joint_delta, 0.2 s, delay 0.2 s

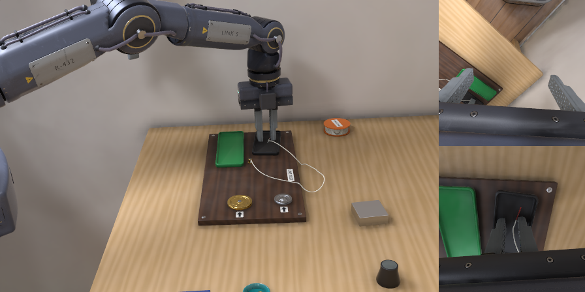R joints 1 76 -5 30 -16 73 122, 689 -228 32, 0 0 -100, 87 -50 0, 17. L joints -49 43 -12 76 -8 75 42, 438 -82 258, 0 0 -100, 0 100 0, 110. Torso joints 523. Camera -21 -1119 568, 49 75 -44, 82 -57 -7

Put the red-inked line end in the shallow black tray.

R495485499507501508501500
